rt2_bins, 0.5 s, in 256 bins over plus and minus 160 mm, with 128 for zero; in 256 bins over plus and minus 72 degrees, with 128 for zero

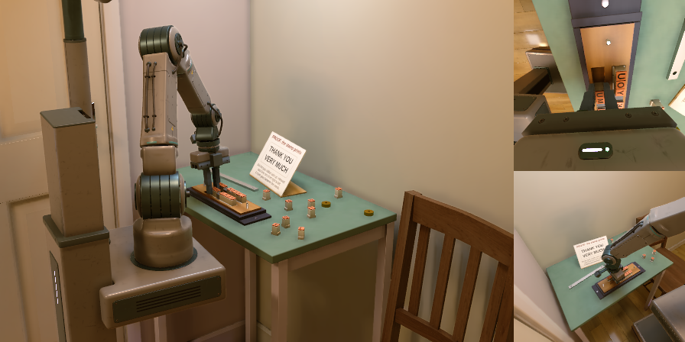R 342 324 42, 2 -13 -99, 99 16 0, 15. Base. Camera -496 -1549 843, 44 83 -34, 88 -47 0

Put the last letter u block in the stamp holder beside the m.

0 128 128 129 128 128 128 190 128 128 128
